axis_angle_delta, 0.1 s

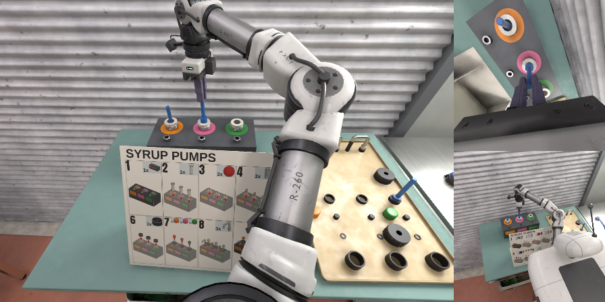R 821 89 249, 0 0 -100, 97 -25 0, 10. Base. Camera 252 2 567, 72 2 -69, 2 -100 0

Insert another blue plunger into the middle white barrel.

position: 0.0 0.0 -1.8; rotation: -0.01 0.89 0.47 0.2; gripper: 0.0
base: 0.0 0.0 0.0
